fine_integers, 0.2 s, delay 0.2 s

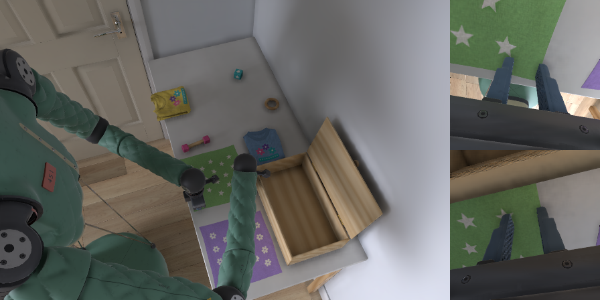R 691 27 804, 0 0 -100, 1 -100 0, 30. L 502 26 804, 1 1 -100, 0 -100 -1, 29. Base. Camera 451 -537 2155, 14 49 -86, 96 -29 -1
69113,2736,80444,31401,119,-50,3022,50167,2649,80428,-31363,1,-134,2901,0,0,0

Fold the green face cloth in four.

69148,2700,79274,31391,101,-47,3022,50168,2892,79300,-31368,3,-132,2901,-2,-19,0
